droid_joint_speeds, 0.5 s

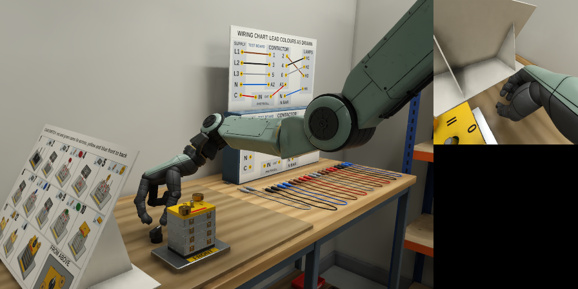R joints -17 36 51 43 -74 -35, 624 351 71, -40 26 -88, 57 82 -2, 23, tips 19 35 149, 31 77 150, 8 77 150, -13 48 80. Torso joints 766. Base. Camera -158 516 399, 91 -37 -19, -37 -93 2

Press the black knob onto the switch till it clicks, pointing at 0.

[-0.19, -0.32, 0.77, -0.60, 0.07, 0.38, 0.77, 0.000, 0.000, 0.000, 0.000, 0.002, 0.000, 0.000, 0.002, 0.000, 0.000, 0.000, 0.000, 0.000, 0.000, 0.000, 0.000]
